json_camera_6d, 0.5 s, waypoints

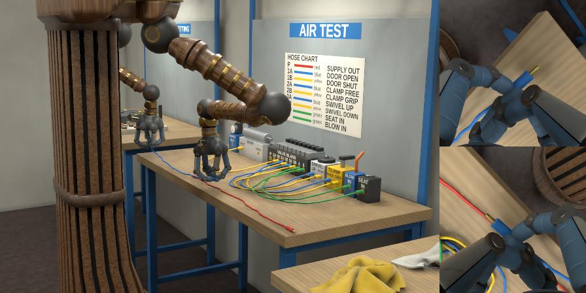R -24 137 2259, 8 100 5, -46 -1 89, 0, tips 0 35 115, 10 1 157, 0 -6 140, -13 1 158. L -343 12 2865, -8 93 35, -43 -35 83, 0, tips 0 -34 115, 11 -2 159, 0 7 139, -12 -2 159. Base. Camera 628, 0 -98 -20
{"right": {"position": [-0.024, 0.137, 2.259], "rotation": [-0.884, 0.093, -0.457, -0.460, -0.007, 0.888], "gripper": 0.000, "thumb": [0.000, 0.035, 0.115], "index": [0.010, 0.001, 0.157], "middle": [0.000, -0.006, 0.140], "ring": [-0.013, 0.001, 0.158]}, "left": {"position": [-0.343, 0.012, 2.865], "rotation": [-0.898, 0.088, -0.431, -0.434, -0.348, 0.831], "gripper": 0.000, "thumb": [0.000, -0.034, 0.115], "index": [0.011, -0.002, 0.159], "middle": [0.000, 0.007, 0.139], "ring": [-0.012, -0.002, 0.159]}, "base": [0.000, 0.000, 0.000]}

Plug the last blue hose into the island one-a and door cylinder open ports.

{"right": {"position": [0.026, 0.095, 2.303], "rotation": [-0.742, 0.086, -0.665, -0.665, 0.034, 0.746], "gripper": 0.000, "thumb": [0.000, 0.034, 0.122], "index": [0.004, 0.001, 0.153], "middle": [0.000, -0.012, 0.131], "ring": [-0.006, 0.001, 0.153]}, "left": {"position": [-0.285, -0.019, 2.871], "rotation": [-0.977, 0.040, -0.209, -0.210, -0.363, 0.908], "gripper": 0.000, "thumb": [0.000, -0.033, 0.119], "index": [0.005, -0.002, 0.154], "middle": [0.000, 0.013, 0.131], "ring": [-0.006, -0.001, 0.154]}, "base": [0.000, 0.000, 0.000]}
